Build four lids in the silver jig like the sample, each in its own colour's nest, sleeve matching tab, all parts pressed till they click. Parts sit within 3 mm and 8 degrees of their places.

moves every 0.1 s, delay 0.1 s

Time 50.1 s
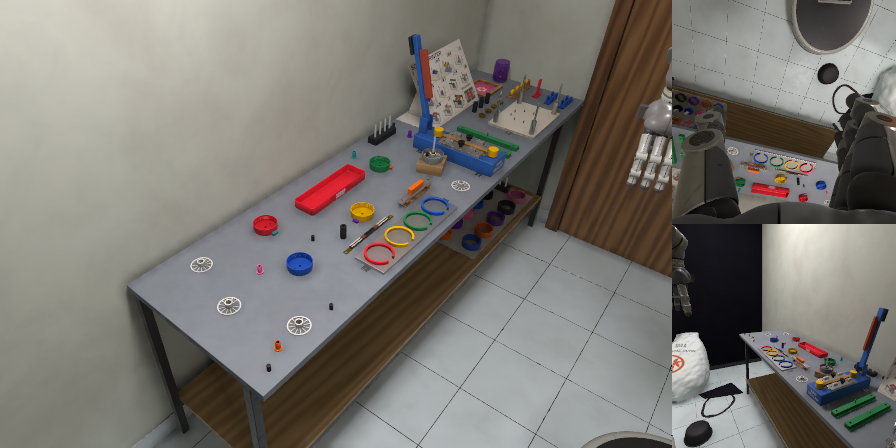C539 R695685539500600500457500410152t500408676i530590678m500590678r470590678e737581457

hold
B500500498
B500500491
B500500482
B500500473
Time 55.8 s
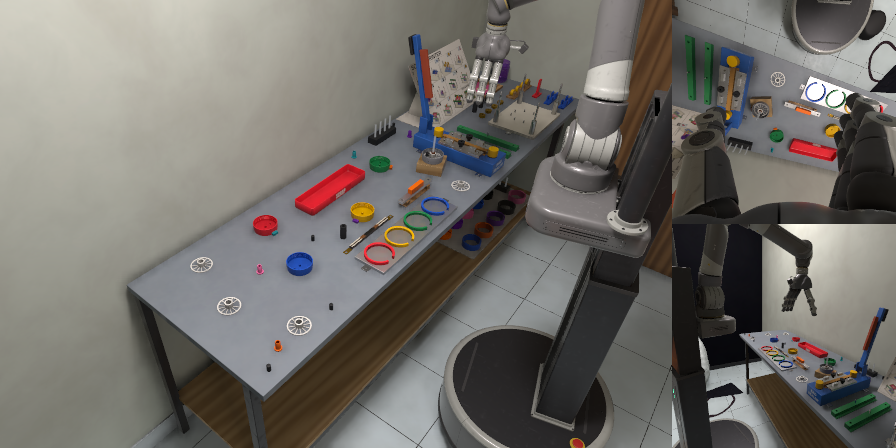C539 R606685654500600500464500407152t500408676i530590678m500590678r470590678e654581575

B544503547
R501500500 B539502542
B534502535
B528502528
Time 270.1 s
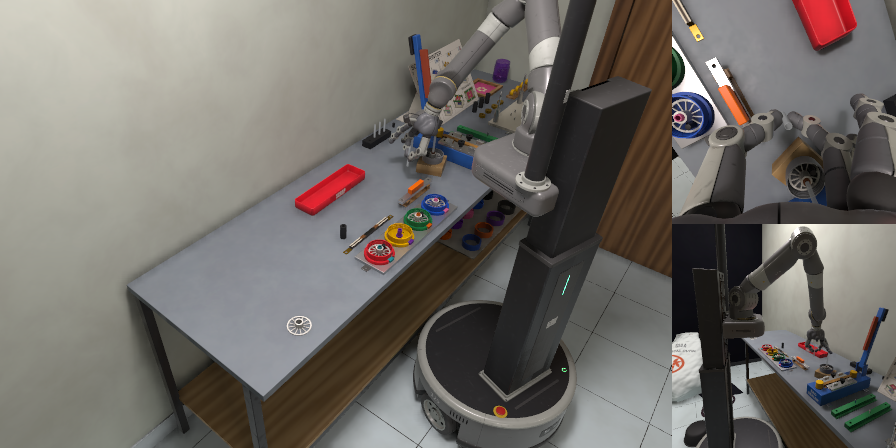C539 R565757666466594491454492588003t500487675i530595676m500514677r470605672e650616663

R518501462499470500500
R518501462499469500500
R518501462499469499500
R518502462499469499500e505511506
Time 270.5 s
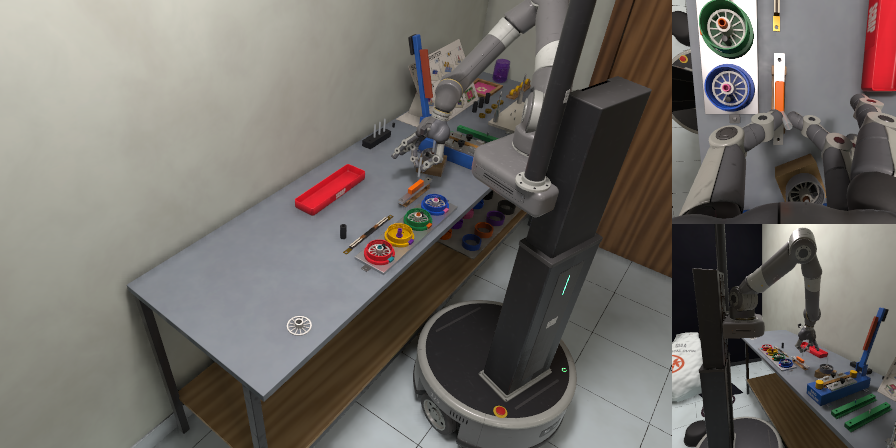C539 R573757648475594476418492557003t500487675i530595676m500514677r470605672e658620665

R517503462499469499500e500510507
R516504463499470499500e493507506
R512507471500476499500e489507507
R507510481500484500500e487508507
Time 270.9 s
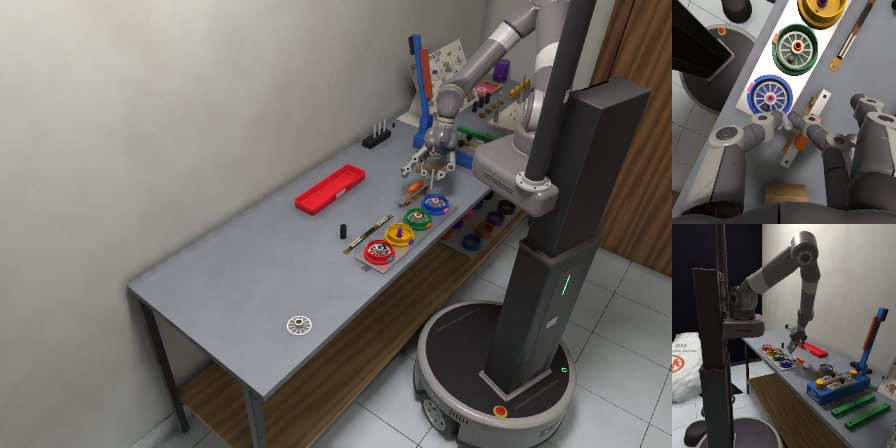C539 R581759632489594467401493514003t500487675i530595676m500514677r470605672e655623668

R504508491499492500500
hold
hold
hold
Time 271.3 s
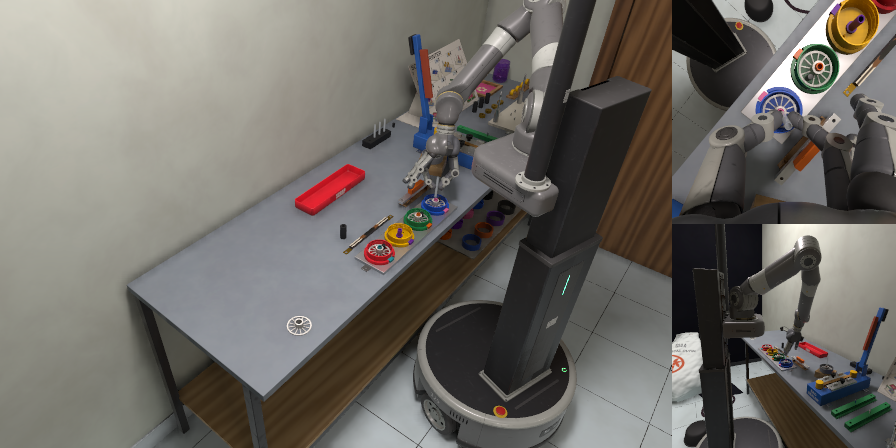C539 R583762628492594466400493503003t500487675i530595676m500514677r470605672e653625669

hold
hold
hold
R502501499501500500500
R503503499502500501500
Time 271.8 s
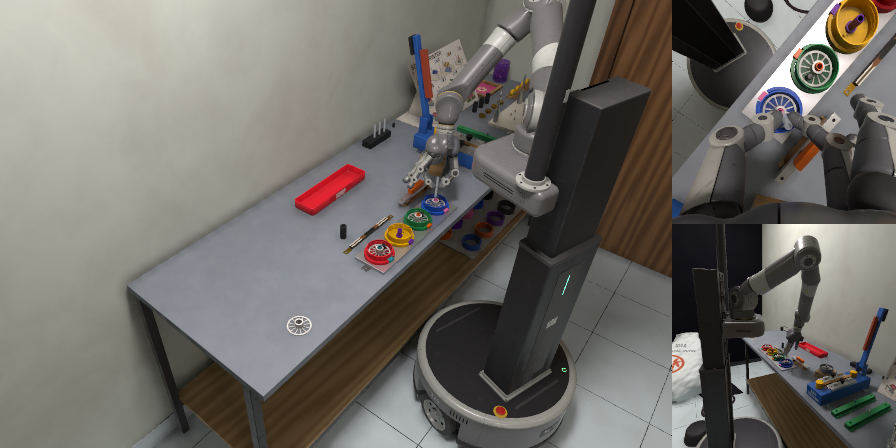C539 R583762628492594466400493503003t500487675i530595676m500514677r470605672e653624669

R502503499
R501502500
R500503500
R500505500
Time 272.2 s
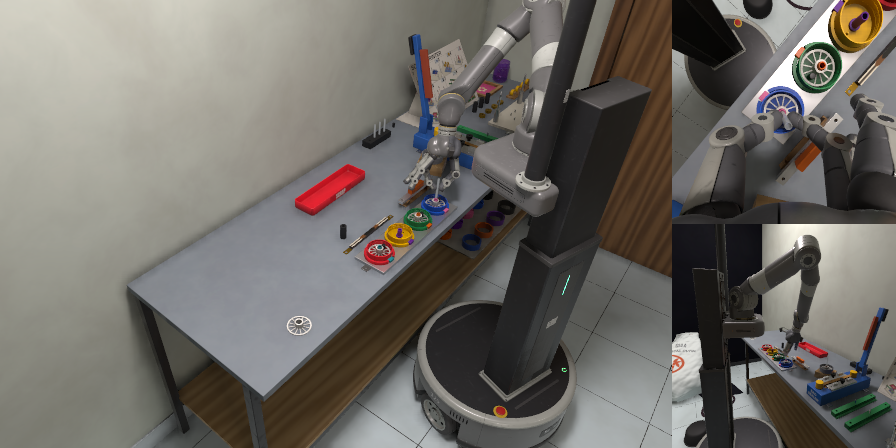C539 R584763628492594467400492503003t500487675i530595676m500514677r470605672e652624669

R500506500
R500506500
hold
hold
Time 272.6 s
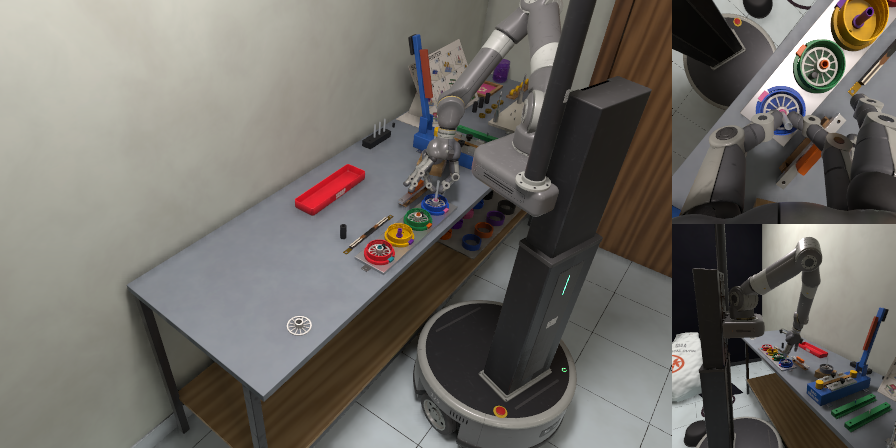C539 R584765628492594467400492503003t500487675i530595676m500514677r470605672e651626670

hold
R500502500t500504498m500493497r500501499
R500503500t500501500m500499500r500501500
R500503500t500498500m500501500
Rt500497500m500503500r500502499
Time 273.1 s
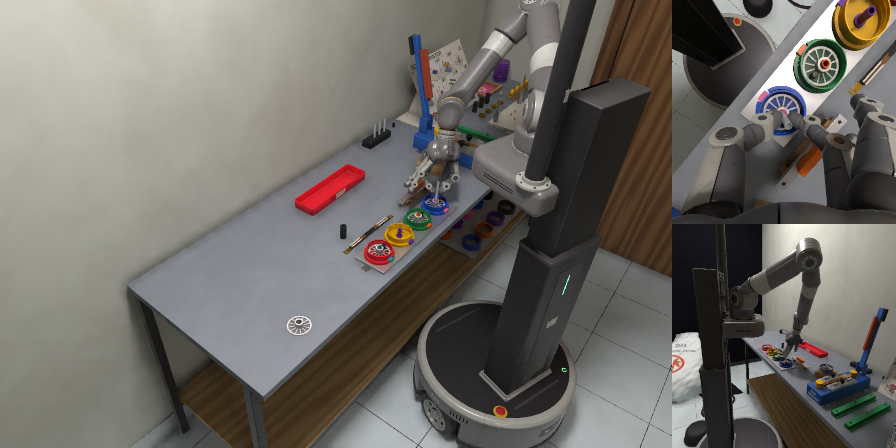C539 R584766628492594467400492503005t500486676i530595676m500515678r470604673e650626670

Rt500497500m500503500
R500500500t500497500i500502499
Rt500497500i500510495m500501500r500506496
R500497500t500497500i500517491r500510493
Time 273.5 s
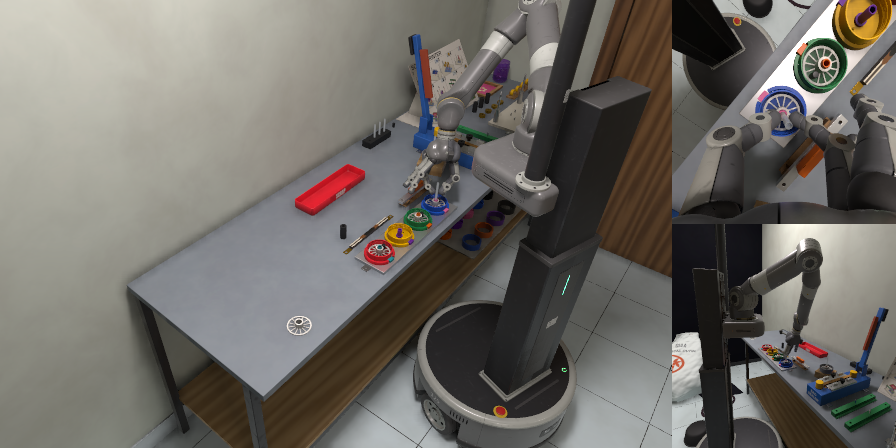C539 R584767628492594467400492503011t500483676i530595676m500517678r470606672e650626670

R500486500503500500500i500522486r500512491
R499475500505500500500t500498500i500518487r500511492
R499472499505500500500i500512490r500509492
R499475499505500500500i500507494m500501500r500508493
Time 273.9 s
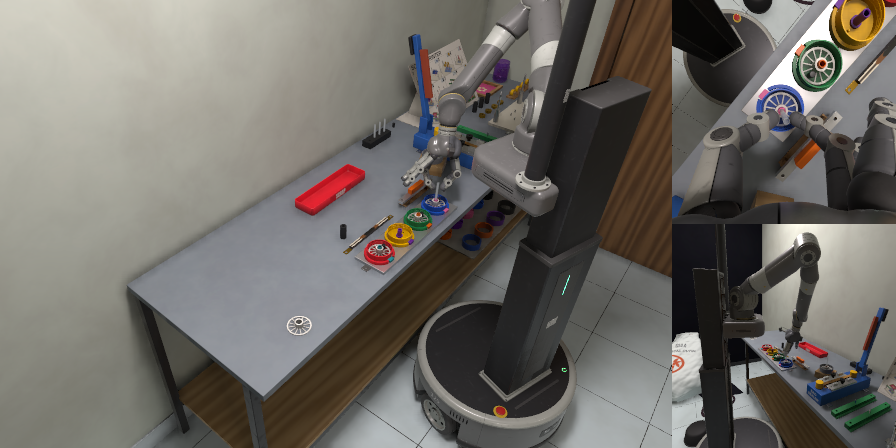C539 R583759628491596472400492503014t500480676i530618662m500517678r470617663e651616664

R499486500i500504496r500506495
R500496500i500503498
hold
hold
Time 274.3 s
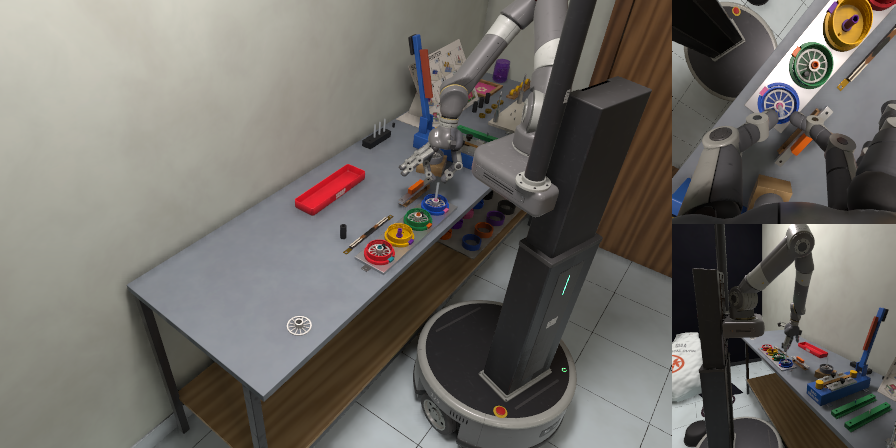C539 R583754628491597476400492503015t500480676i530624657m500518678r470625657e652612661

R500501499t500504500m500497500
Rm500496500
R500501500t500505500m500496500
Rt500505500m500496500
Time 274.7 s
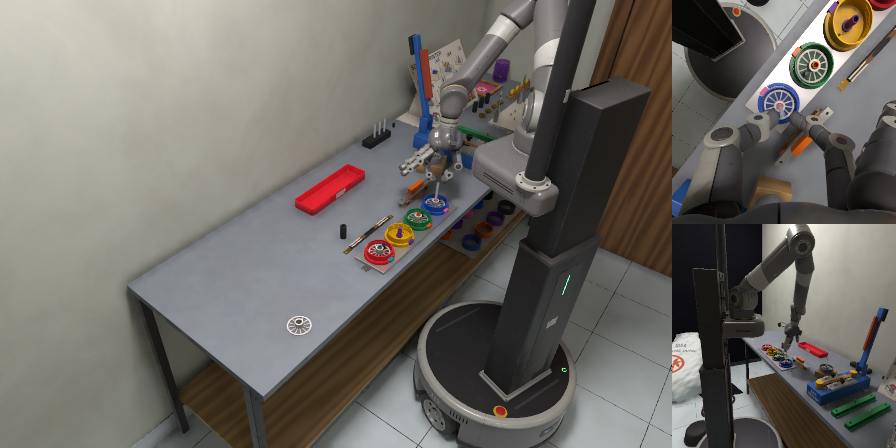C539 R583754628491597475400492503010t500483676i530625657m500516678r470625657e651612661

Rt500504500m500496500
Rt500504500m500496500e502503502
R500503500t500504500m500496500
R500507500t500504500m500496500
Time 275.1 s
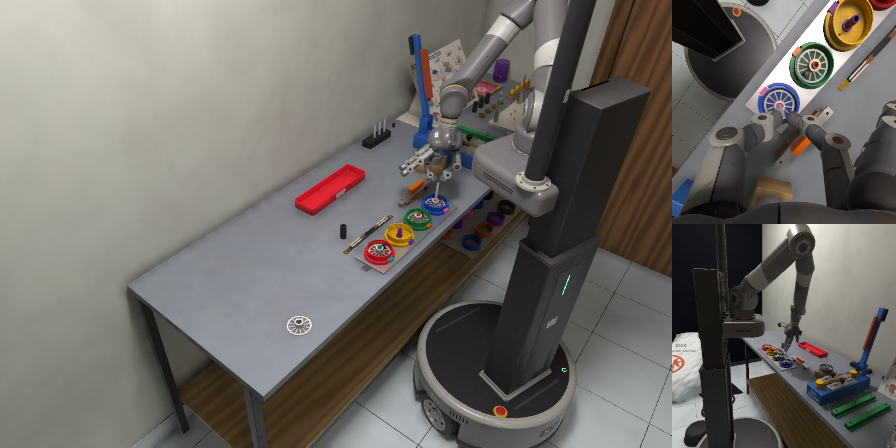C539 R583754628491597475400492503001t500487676i530625657m500511678r470625657e652613662

R500509499t500501500m500499500
R501509498t500504498i500499501m500493497r500499501
R502512498i500498502r500498502
R502514498i500497503r500497502
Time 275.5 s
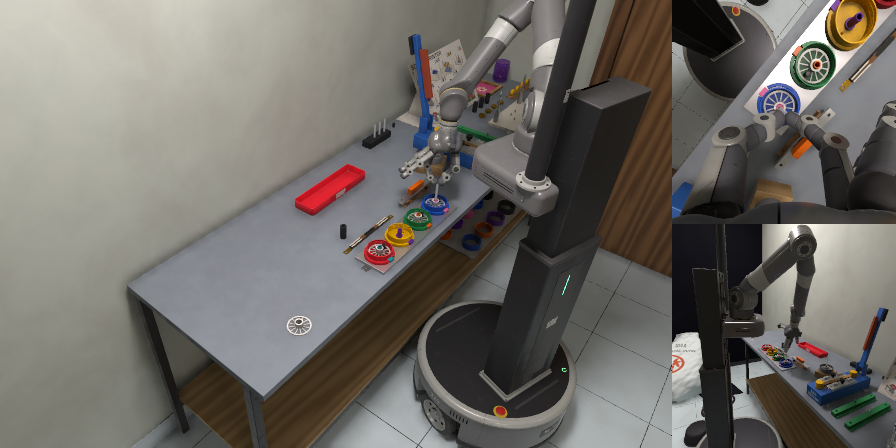C539 R583757627491597475400491502000t500490675i530624657m500511677r470624658e649614663

R502513499r500497502
hold
Ri500499501r500497503
hold
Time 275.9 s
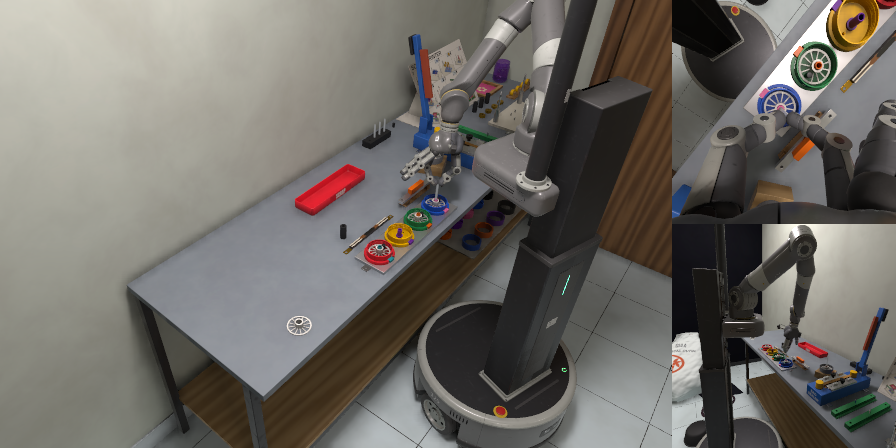C539 R584757627491596475400491503000t500490674i530622660m500513676r470621660e650614663

hold
R500506500t500501500m500495499r500499500
R500501501t500500501m500499500r500503497
R499496501t500499500m500502500r500502498
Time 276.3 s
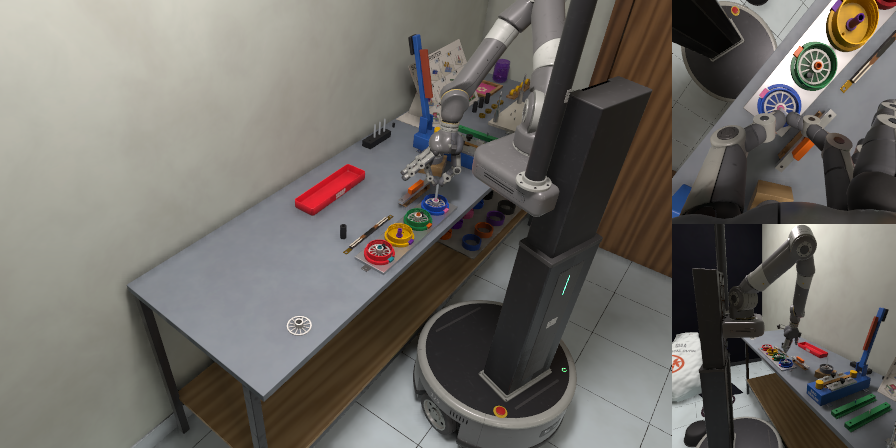C539 R584757627491596475400491503000t500490674i530621660m500513677r470618663e650614662

R499489500t500497500m500503500r500501499
R500484500t500496499m500504500
R501483500t500486501i500502498m500511501r500502498
R500483500t500486501r500505496
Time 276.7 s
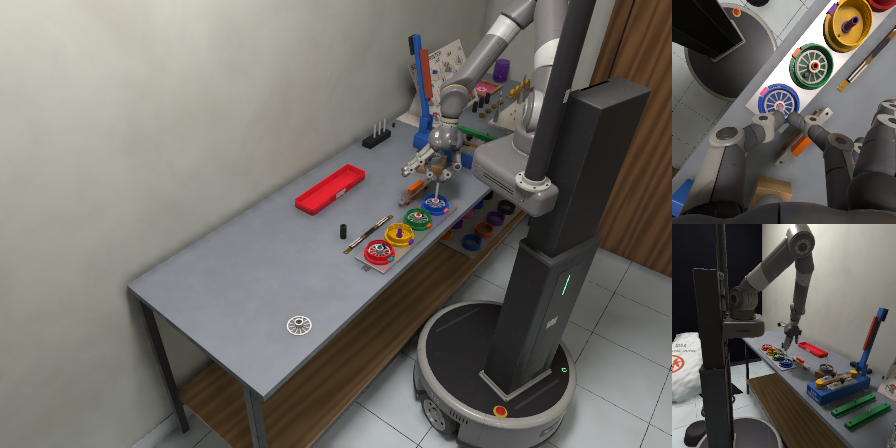C539 R583752627491597476400492503005t500487674i530621660m500516677r470614666e654610659

R500485500t500488502i500503497
R500492500t500493501i500504496
R500498500t500496501r500505496
Ri500505496r500505496
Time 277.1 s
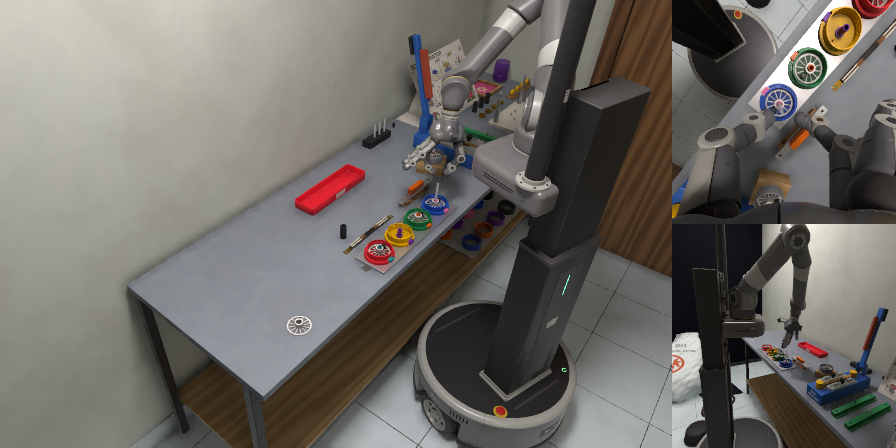C539 R583747627491597476400492503027t500474676i530621660m500525678r470617664e656608657

Rm500501500r500505496
Rt500499500r500505495
Ri500501499r500504496e493493494
Rr500504496e483483486
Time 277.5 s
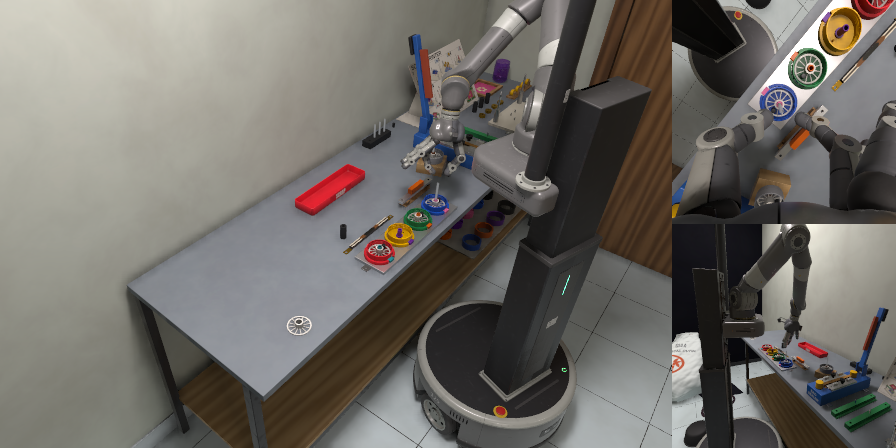C539 R583747627491597475400492503029t500473676i530625657m500525678r470621660e655607656

Re479480483
Re479482483
Re480484484
Re481486485
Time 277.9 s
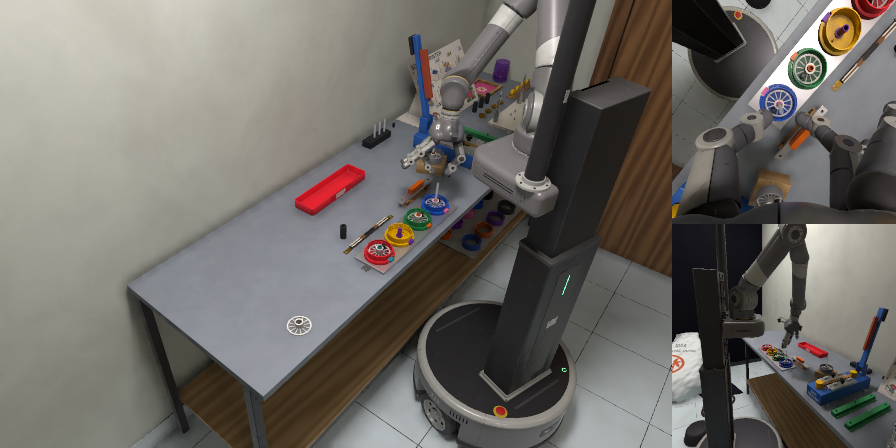C539 R583747627491597475400492503030t500473676i530625657m500526678r470621660e646599648

Re482488486
Re483490486
Re484491486
Re484491487
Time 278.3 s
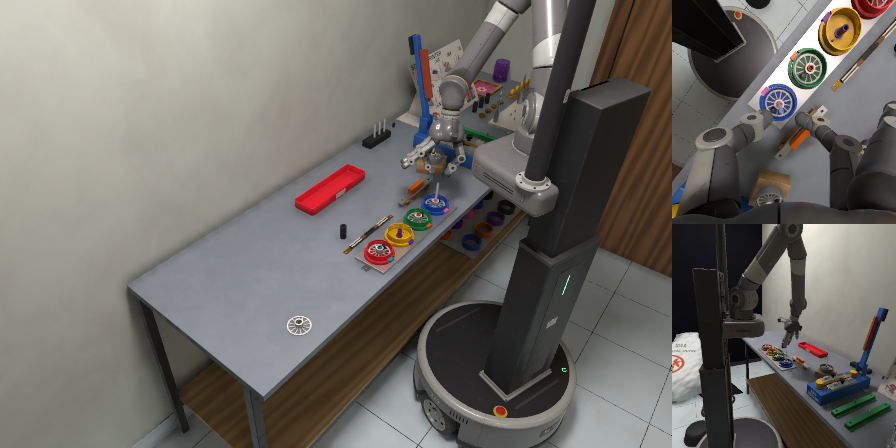C539 R583747627491597475400492503030t500473676i530625657m500526678r470621660e638594642

Re484492488
Re485493488
Re486494488
Re486495488
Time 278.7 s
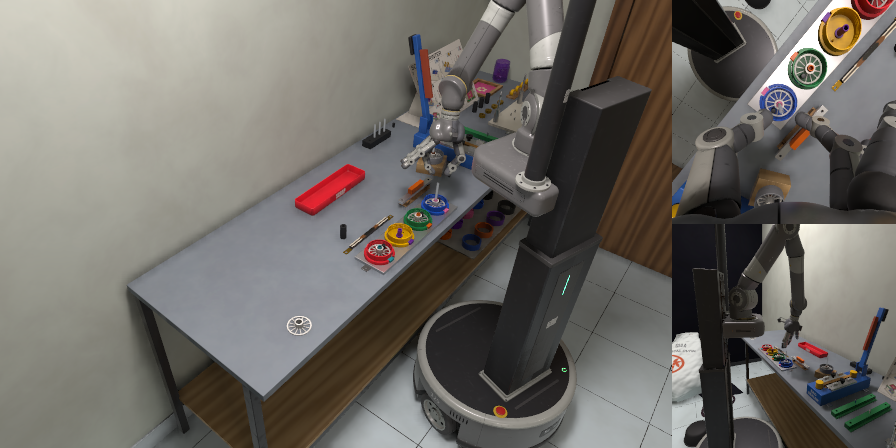C539 R583747627491597475400492503030t500473676i530625657m500526678r470621660e632591636

Re486495488
Re486495488
Re486496489
Re487497488
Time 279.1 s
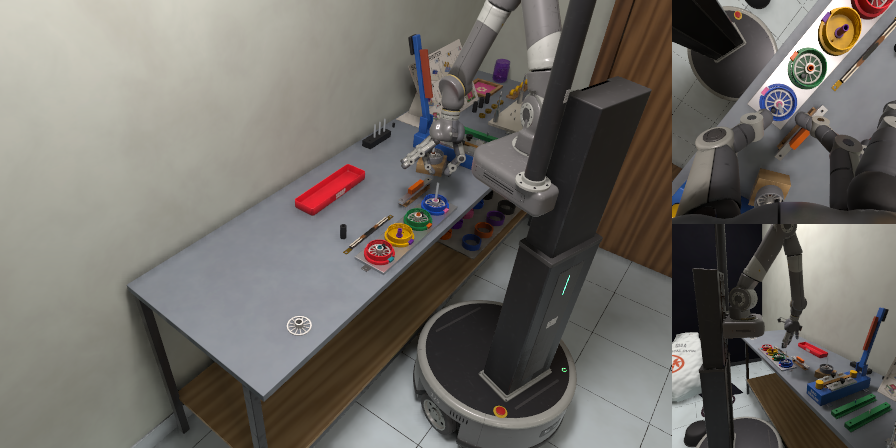C539 R583747627491597475400491503030t500473676i530625657m500526678r470621660e626589631

Re487497488
R501500500e486497489
Re486497489
hold
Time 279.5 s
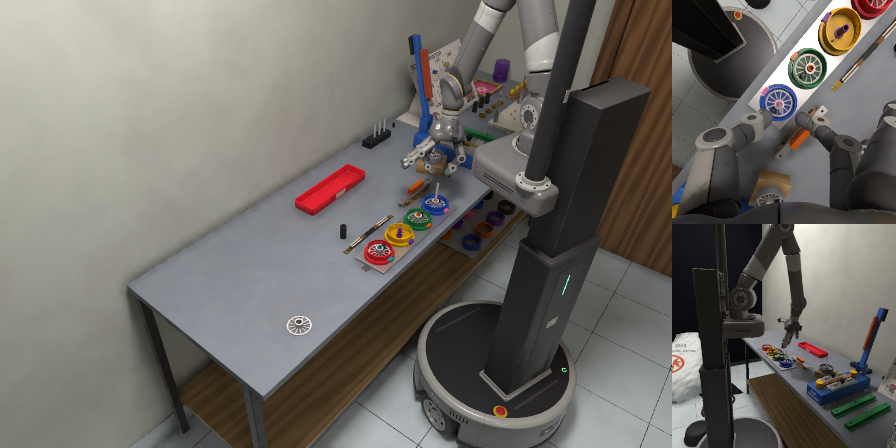C539 R583747627491596475400491503030t500473676i530625657m500526678r470621660e621588627

hold
hold
R499494504499505500500t500498500m500502500
R497489509498512500500
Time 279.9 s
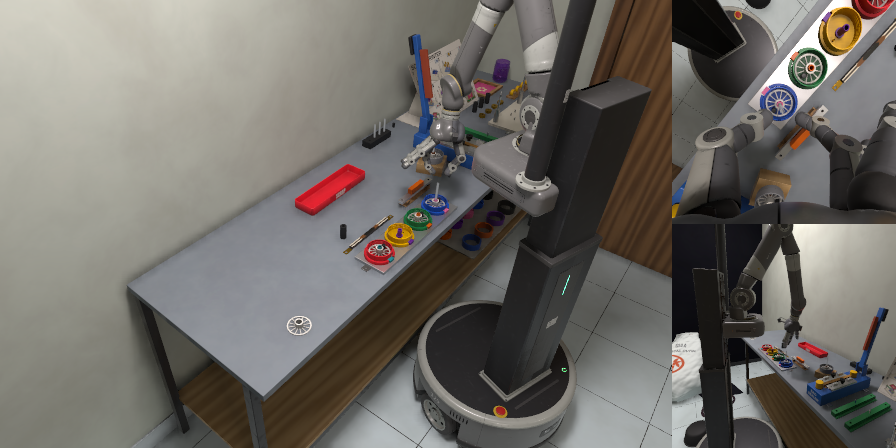C539 R583746628491596475400492504030t500472676i530625657m500526678r470621660e620587625

R494490517497520500500
R492494524496526501500e504501503
R490497528496529502500
R490498529496530502500
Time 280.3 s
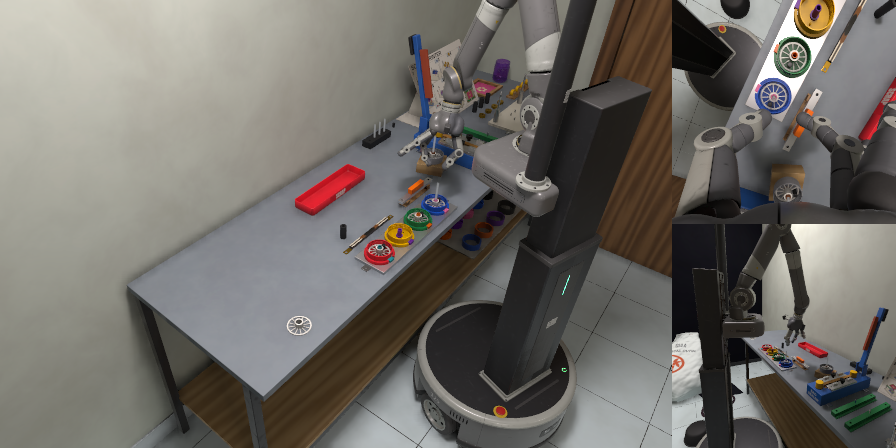C539 R580743636482595475407492537033t500471676i530625657m500527678r470621660e622587625

R491498528496530502500
R490499528496530503500
R490500528497530504500r500505496
R490500528498530504500
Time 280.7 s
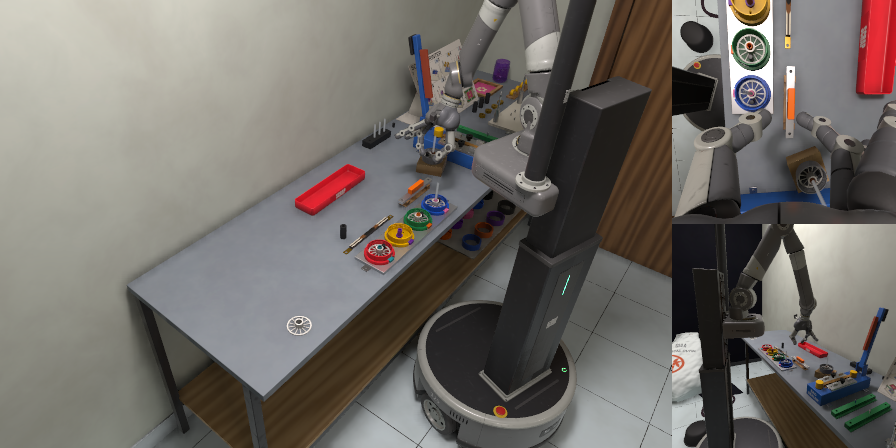C539 R575742649468593481435493576034t500471676i530625657m500527678r470621660e625589630

R490499527498529504500
R490500526498529504500r500501499
R491500524499527504500
R491500522500524504500
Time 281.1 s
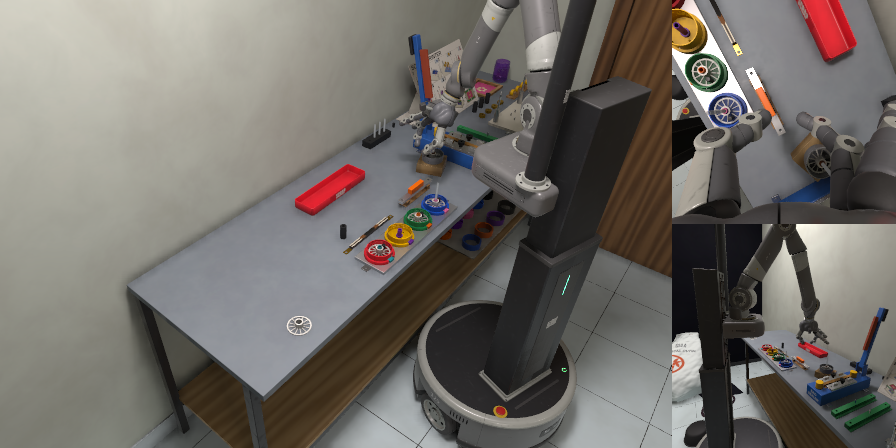C539 R570742661457590495475494597034t500471676i530625657m500527678r470625657e628590634

R492499519501521504500
R493499515501518503500
R495500512500516502500
R495500512500515502500e486499496
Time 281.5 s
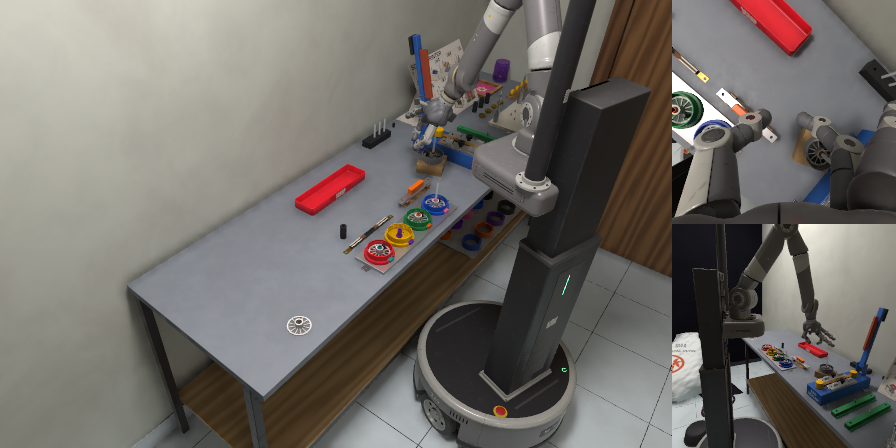C539 R567742670454588509507493600034t500471676i530625657m500527678r470625657e631592637

R493499514501516503500e475498490
R491499516502518503500
R492499518502519503500
R492499519502521503500
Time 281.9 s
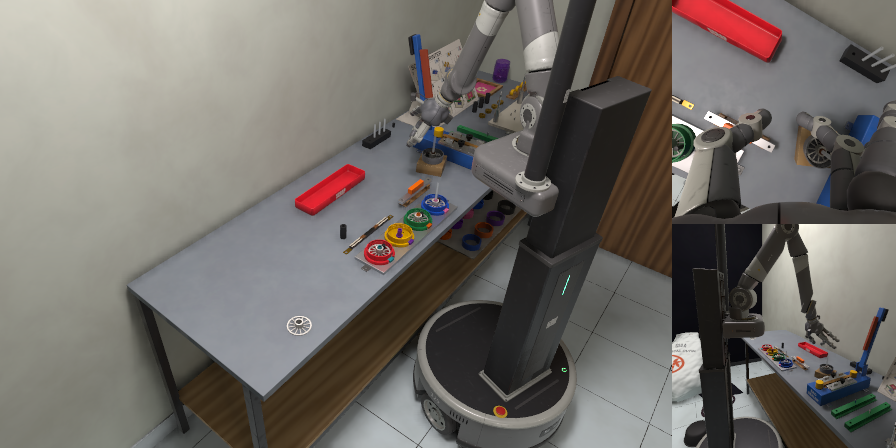C539 R564742676454586522532494594034t500471676i530625657m500527678r470625657e620592633

R491499520502522503500
R490499520502523503500
R492499517502520502500
R493500513502515502500
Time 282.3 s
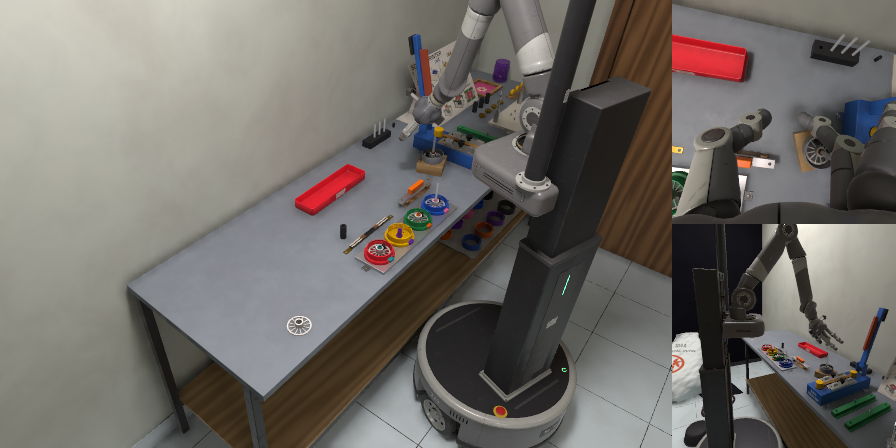C539 R560742685460584538562494578034t500471676i530625657m500527678r470625657e606593627

R494500511502513501500
R495500511502512501500
R494501510502512501500
R494501511502513501500
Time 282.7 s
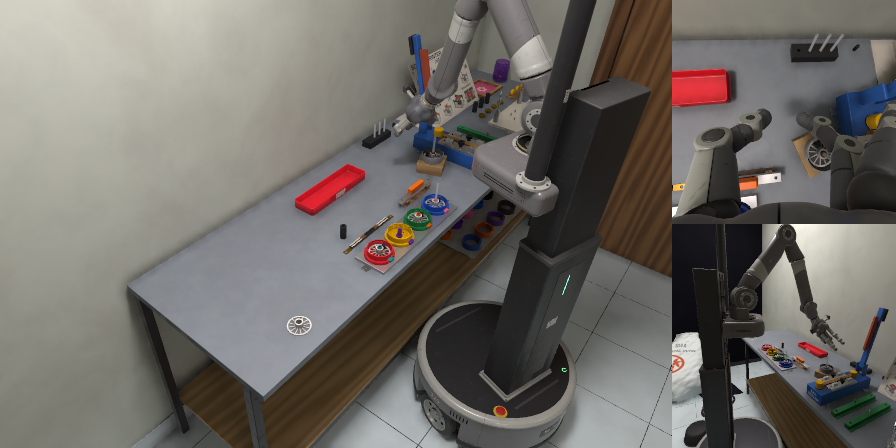C539 R558742691466582547576495564034t500471676i530625657m500527678r470625657e595596620

R493500512502514501500
R494500512503514501500
R494499513503514501500
R492500514503516500500
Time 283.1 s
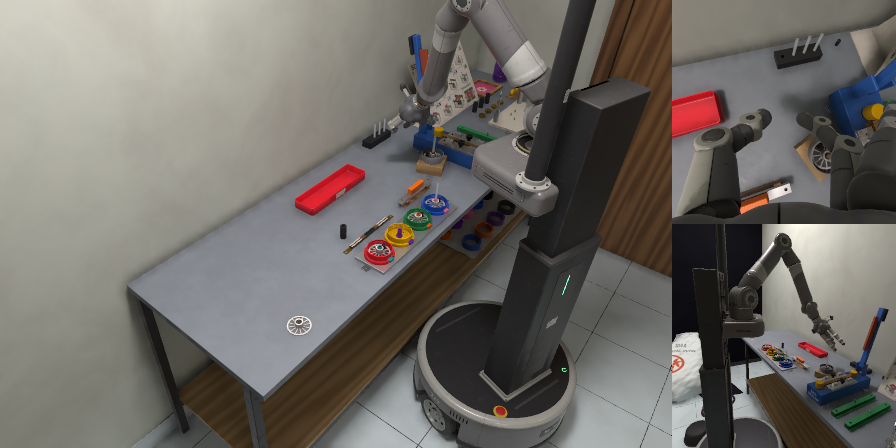C539 R555742696475580555588495547034t500471676i530625657m500527678r470625657e579603607

R490501519503520500500
R488500522504524501500
R487500525505527501500
R488500527506529500500
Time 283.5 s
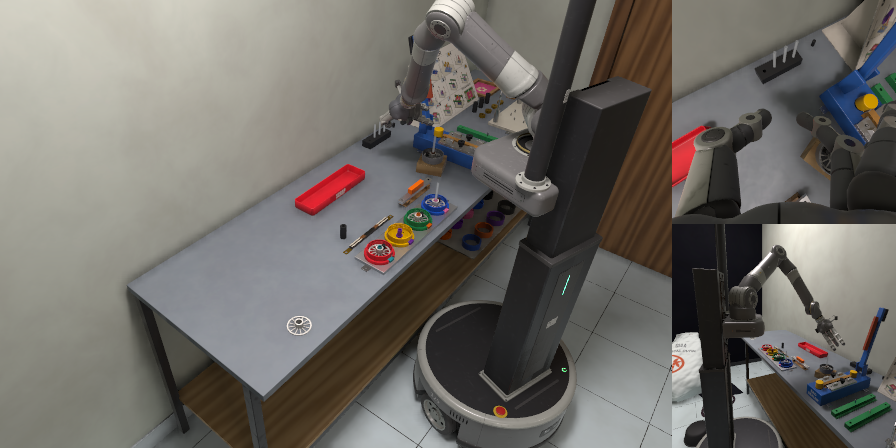C539 R551742704490578562598495521034t500471676i530625657m500527678r470625657e567613597

R489501528505529499500
R490502529505528499500
R493501530504525499500
R494501530503520499500
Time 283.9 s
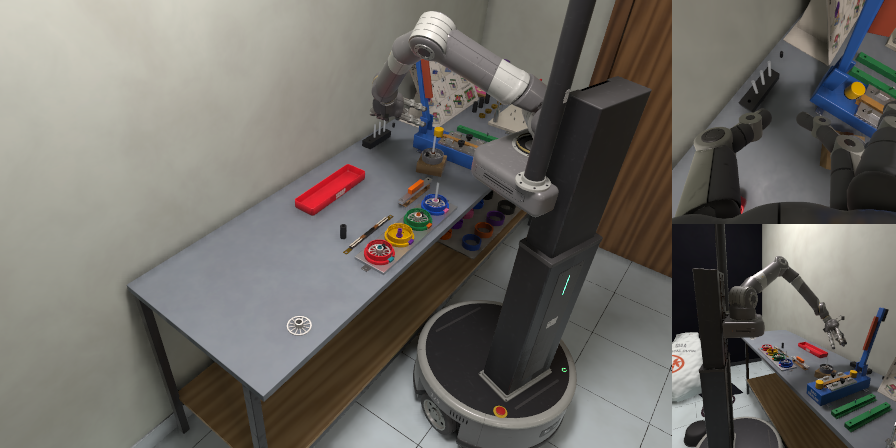C539 R546742717523572565596495472034t500471676i530625657m500527678r470625657e559629606

R497500539502512499500e511513552
R499500551e520510561
R501503559e524514562
R502510559e527522561
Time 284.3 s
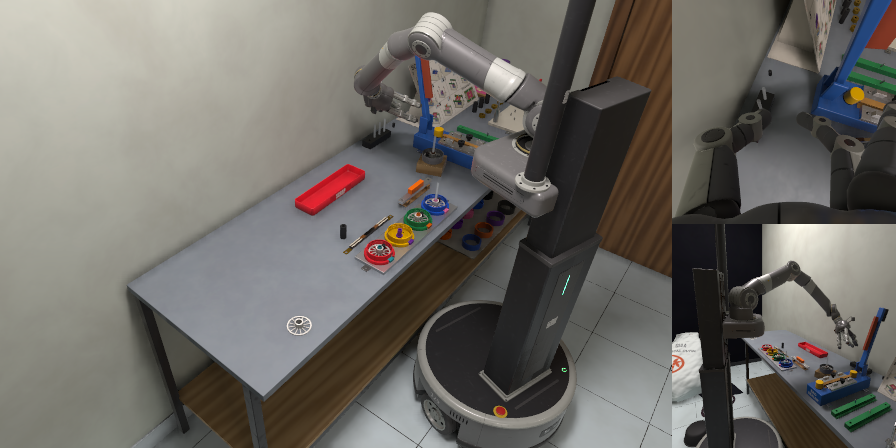C539 R545742737534571562590494457034t500471676i530625657m500527678r470625657e565635631

R501522547501499501500e523530552
R501533532e518534540
R500535516e509530524
R500529505
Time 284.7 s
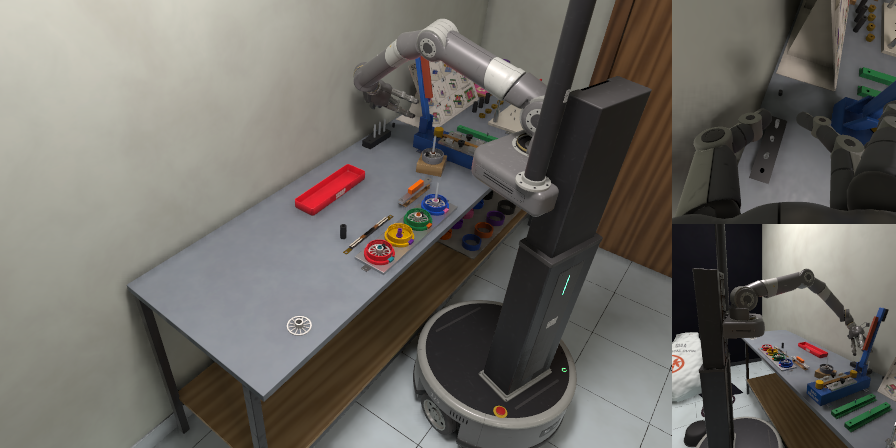C539 R545754755534571562590494457034t500471676i530625657m500527678r470625657e573650650

R499518499
hold
hold
hold
